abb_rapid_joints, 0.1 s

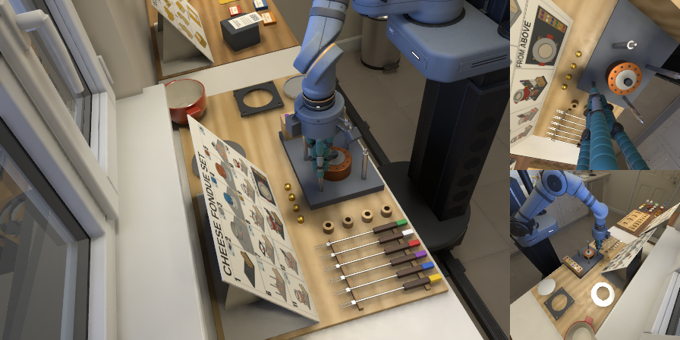R joints 14 -65 44 91 -14 52 57, 474 284 917, 0 0 -100, -34 -94 0, 10. Torso joints 793. Base. Camera 694 929 1662, -7 -68 -73, -96 24 -13
MoveAbsJ [14.2,-65.3,44.3,90.7,-14.1,52.4,57.2], vmax, fine, tool0;
g_MoveTo 10.2;
Set_torso [793.2];
Set_base [0.0,0.0,0.0];

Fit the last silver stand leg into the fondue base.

MoveAbsJ [14.2,-65.3,44.4,90.7,-14.0,52.2,57.3], vmax, fine, tool0;
g_MoveTo 29.4;
